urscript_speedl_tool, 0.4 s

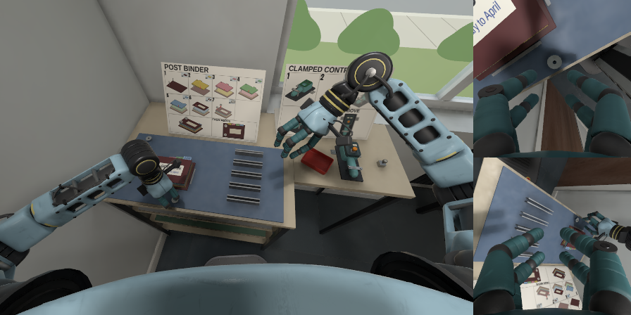R 130 376 273, -53 82 -21, -76 -57 -31, 19, tips 19 -18 131, 19 18 131, -19 18 131, -19 -18 131. L -240 572 215, -6 100 -6, 76 0 -65, 37, tips 19 26 131, 19 -27 131, -19 -27 131, -19 26 131. Base. Camera 651, 0 84 55, 100 0 0

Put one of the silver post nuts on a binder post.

speedl(in_tool([0.000, 0.000, 0.000, 0.00, 0.00, 0.00]), a=5) # right
rq_move(211) # right
set_thumb([0.000, 0.000, 0.000]) # right
set_index([0.000, 0.000, 0.000]) # right
set_middle([0.000, 0.000, 0.000]) # right
set_ring([0.000, 0.000, 0.000]) # right
speedl(in_tool([0.004, 0.012, 0.044, -0.04, -0.01, -0.54]), a=5) # left
rq_move(169) # left
set_thumb([0.000, 0.000, 0.000]) # left
set_index([0.000, 0.000, 0.000]) # left
set_middle([0.000, 0.000, 0.000]) # left
set_ring([0.000, 0.000, 0.000]) # left
set_base([0.000, 0.000, 0.000])
